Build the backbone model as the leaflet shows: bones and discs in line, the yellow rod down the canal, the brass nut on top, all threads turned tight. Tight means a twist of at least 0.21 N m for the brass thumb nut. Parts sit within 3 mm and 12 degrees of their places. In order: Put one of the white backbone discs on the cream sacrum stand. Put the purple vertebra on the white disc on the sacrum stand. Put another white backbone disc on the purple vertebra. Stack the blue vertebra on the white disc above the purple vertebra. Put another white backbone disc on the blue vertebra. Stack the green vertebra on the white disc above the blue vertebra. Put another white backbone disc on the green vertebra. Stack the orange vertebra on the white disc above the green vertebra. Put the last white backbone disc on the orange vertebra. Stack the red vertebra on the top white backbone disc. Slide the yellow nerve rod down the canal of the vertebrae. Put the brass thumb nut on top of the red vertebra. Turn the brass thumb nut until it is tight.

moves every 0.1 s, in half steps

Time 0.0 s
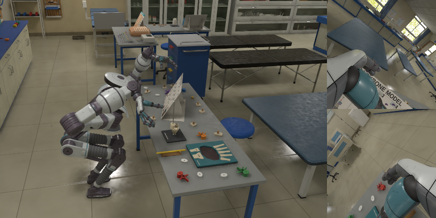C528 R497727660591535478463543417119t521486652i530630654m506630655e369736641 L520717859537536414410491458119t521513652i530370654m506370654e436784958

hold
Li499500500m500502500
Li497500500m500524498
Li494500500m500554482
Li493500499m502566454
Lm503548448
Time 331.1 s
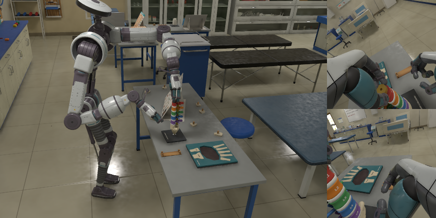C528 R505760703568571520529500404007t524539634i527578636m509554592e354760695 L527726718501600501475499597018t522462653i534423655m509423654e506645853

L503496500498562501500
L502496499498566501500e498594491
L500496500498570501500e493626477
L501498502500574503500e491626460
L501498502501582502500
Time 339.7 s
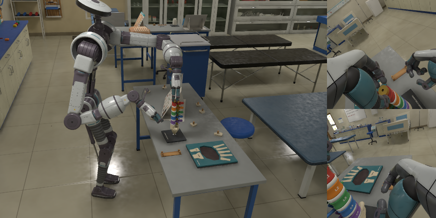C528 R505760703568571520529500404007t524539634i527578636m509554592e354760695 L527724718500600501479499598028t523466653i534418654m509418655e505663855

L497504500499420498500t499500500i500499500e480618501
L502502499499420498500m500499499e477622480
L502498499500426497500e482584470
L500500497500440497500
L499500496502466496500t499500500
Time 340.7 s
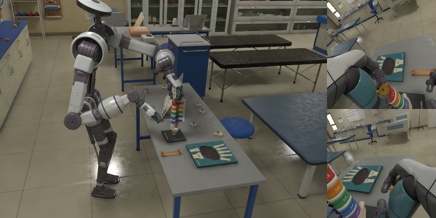C528 R505760704568571520529500404007t524539634i527578636m509554592e354760695 L527724718501600501427500568029t521466653i534418654m509417654e501685850

L499512498498498501500i500504500m500504500
L500512500t500496500i500504500
Lt500496500i500504500m500504500
Li500504500m500504500
Lt500501500i499499500m500504500
Lt500497499i499501499m500500499
Lt501493498i499503499m500502499
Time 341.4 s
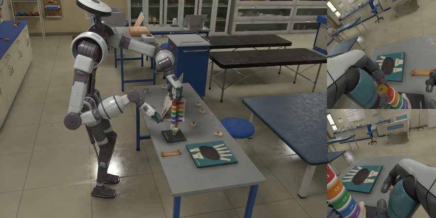C528 R505760703568571520529500404007t524539634i527578636m509554592e354760695 L527725718500600500426500567020t521463653i534422655m509423655e501686851

Lt501491498i499505499
L500500500
Lt500493498m500503499
Lt500493498
hold
Lt501489497i499506498m499505498
L500500500500502500500t502481494i499510497m499508497
L502500499t502476492i498512496m499510496
L502500499500506500500
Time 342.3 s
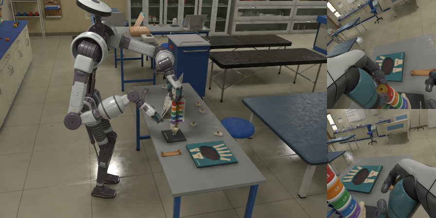C528 R505760704568571520529500404007t524539634i527578636m509554592e354760695 L527726718500600500427500568016t521460653i534423654m508424654e501686851

L502498499500510500500t502476492i498512496m500509496
L502498499500520500500t503473490i498514495m500511495
L502498499500528500500t503472489
L503498500500534500500
L503498500500538500500t501472490e502486517
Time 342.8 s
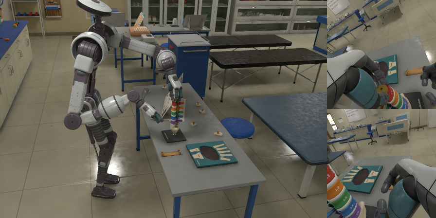C528 R505759704568571520529500404007t524539634i527578636m509554592e354760695 L527726718500600501442500582016t523460652i534423654m509425653e501685853

L502498499500540500500
L502498499498540501500
L500498500498540501500
L500498500497542500500
L502498499499542498500
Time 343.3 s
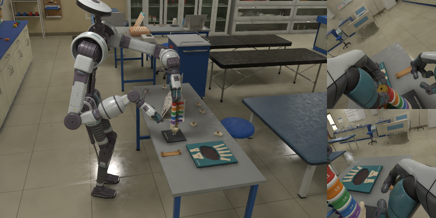C528 R505760704568571520529500404007t524539634i527578636m509554592e354760695 L527726718501600500474500596016t523460653i534423654m509425653e501683855

L502498499500540500500e503490495
L502498499500540500500
L502498499498540501500
L500498500498542501500t498473490
L500498500500540500500
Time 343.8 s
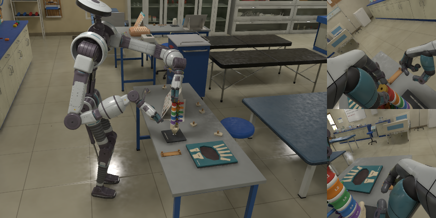C528 R505760704568571520529500404007t524539634i527578636m509554592e354760695 L527726718501600500508500600015t524459653i534423654m509425653e501683852

L500498500501532502500
L500498500501524502500
hold
hold
Lt495473490i498516495
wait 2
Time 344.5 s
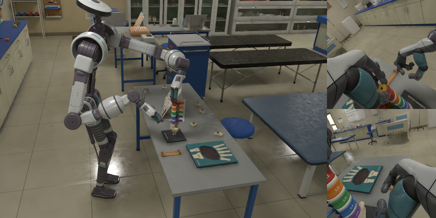C528 R505760703568571520529500404007t524539634i527578636m509554592e354760695 L527726718500600500521500598016t525459653i534422655m508425653e502683849

Lt496483494i498510497m500506497
Lt499496499i499502500m500502500
Lt500501500i500499500m500499500
L499498498
Lt499501499i500499499m500499499
Lt499500500m500499500
Lt499502500i500496500m500496500
Lt499502500i500497500
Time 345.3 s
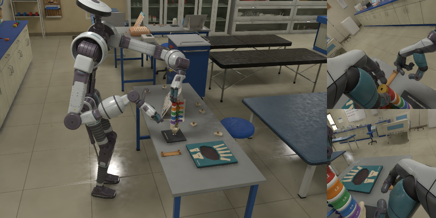C528 R505760704568571520529500404007t524539634i527578636m509554592e354760695 L527726718500600500522500598022t525463653i534419654m508422654e502683848

Lt499502499i500499500
Lt499502500
Lt498502500m501499500
Lm501499501
Lt498501501
Lm500499501
Lt499500500i499500500
Lt499500500i499499501m500499500
L498486501t499504500i500496501m500496500
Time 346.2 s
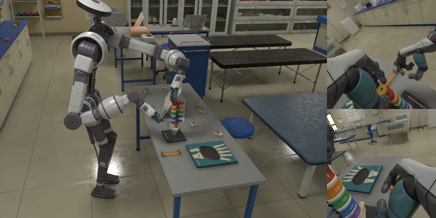C528 R505760704568571520529500404007t524539634i527578636m509554592e354760695 L527726718500600500522500598028t522466653i534418654m509418655e502683848

L497468503t499508500i500493500m500492500
L487448506t500510500i500490500m500490500e506470510
L472442511t500511500i500489500m500489500e507466518
L446450523t500509500i500491500m500491500e503474534
L420468536500502500500e497490551
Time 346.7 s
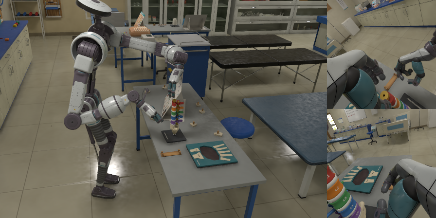C528 R505760703568571520529500404007t524539634i527578636m509554592e354760695 L522714720500600500522500598055t521479654i534404655m509404655e503677852

L405480546
L403482547
L411482543
L421480537
L434478531
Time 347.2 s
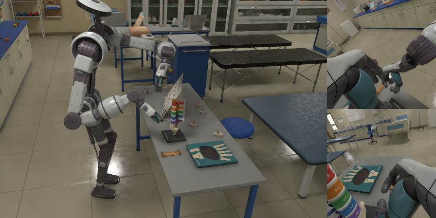C528 R505760704568571520529500404007t524539634i527578636m509554592e354760695 L500710731501600500522500598060t521482653i534402655m509402655e501677866

L444480527e497486527
L456484522
L465488517
L479494510
L491496505
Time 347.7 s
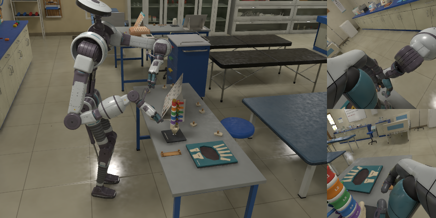C528 R505760704568571520529500404007t524539634i527578636m509554592e354760695 L489706736501600500522500597060t521482653i534402655m509402655e500675871

hold
L502500499
hold
hold
R503498482500500497500
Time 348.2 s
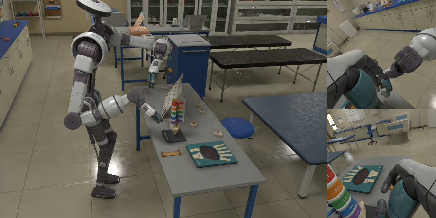C528 R505760704568571520529500404007t524539634i527578636m509554592e354760695 L489706736500600500522500597060t521482653i534402655m509402655e500675871

R505498464500502497500t499496500i499504500
R508500440500502497500t500493500i499507500e494486466
R511500427500502497500t500490500i499510500e496480456
R514502419t500490501i499510499e497478447
R513502420e501478449
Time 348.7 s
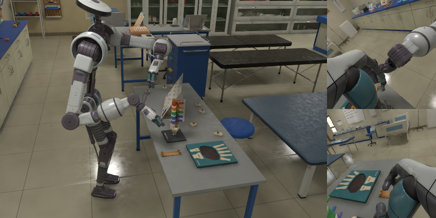C528 R508759689570569520528500404022t524529634i525588635m509554592e353757687 L489706736500600500522500597060t521482653i534402655m509402655e500675871

R512502429t500496500
R511498440500500503500
R509498452500498503500
R505500464
R503500479
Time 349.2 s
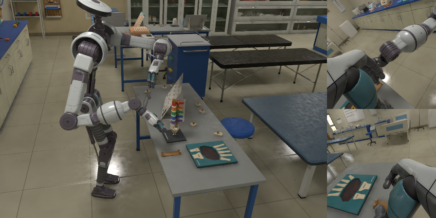C528 R510760675568570521529500404027t524525634i525591635m509554592e354752677 L489706736500600500522500597060t521482653i534402655m509402655e500675871

hold
hold
hold
hold
hold
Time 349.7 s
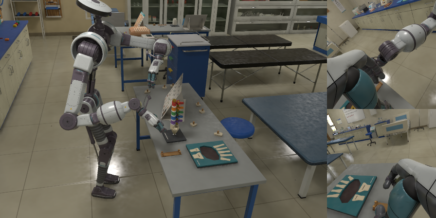C528 R510759674568570520528500404027t524525634i525591635m509554592e354752677 L489706736500600500522500597060t521482653i534402655m509402655e500675871

hold
hold
hold
hold
hold
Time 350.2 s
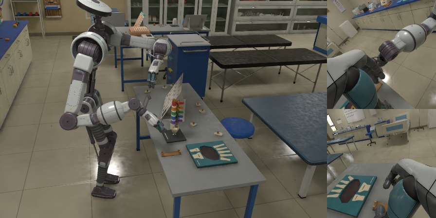C528 R510759674568570520528500404027t524525634i525591635m509554592e354752677 L489706736500600500522500597060t521482653i534402655m509402655e500675871

done
